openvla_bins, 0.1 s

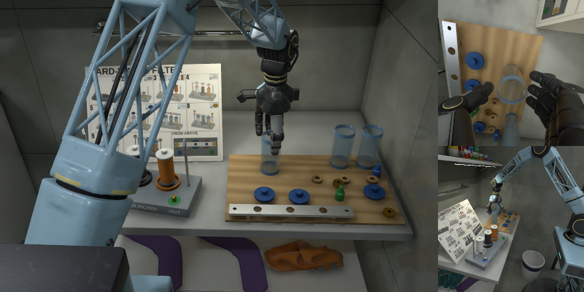R 151 -23 1154, 3 82 58, -5 -58 82, 70, tips 0 -48 176, 30 45 178, 0 46 178, -30 45 178. Base. Camera 780, -3 -81 -58

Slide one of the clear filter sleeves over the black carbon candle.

128 128 128 128 128 128 113 128 130 128 128 126 128 128 126 128 128 126 128 128 128 128
